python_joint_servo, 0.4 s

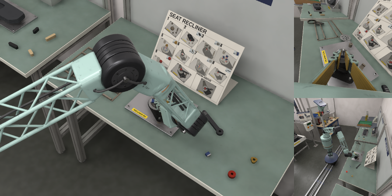R joints 59 66 86 70 59 34, 709 -609 956, 69 42 -59, 52 -85 0, 17. Torso joints 294. Base. Camera -339 -709 2242, 63 10 -77, 16 -99 0
arm.servo_j([1.034, 1.148, 1.497, 1.223, 1.032, 0.589])
arm.gripper.move(0.017)
torso.move(0.294)
base.move(0.000, 0.000, 0.000)

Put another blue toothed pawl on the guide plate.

arm.servo_j([1.034, 1.154, 1.495, 1.227, 1.029, 0.584])
arm.gripper.move(0.008)
